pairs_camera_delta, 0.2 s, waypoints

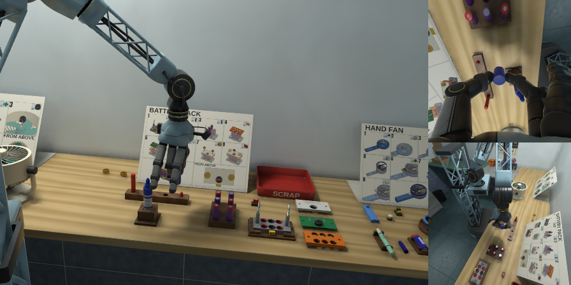R -118 93 1157, -6 93 36, -29 33 -90, 20, tips 0 -24 175, 30 104 172, 0 20 178, -30 102 173. Camera 654, 6 -93 -35

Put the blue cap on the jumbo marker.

position x=-34 y=-30 z=-31 rotation rx=-0.3 ry=-0.1 rz=+0.2 grip=-15 thumb thumb_x=+0 thumb_y=+15 thumb_z=-6 index index_x=+0 index_y=-4 index_z=+2 middle middle_x=+0 middle_y=-26 middle_z=-11 ring ring_x=+0 ring_y=-3 ring_z=+1
